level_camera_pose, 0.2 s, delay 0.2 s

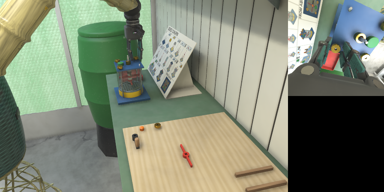R -66 361 1113, 0 100 0, -96 0 -27, 32. Base. Camera 555, -3 47 88, 100 6 0
R484590528500600500404500473032 B500500500

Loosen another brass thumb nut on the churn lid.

R483590529500600500404500472017
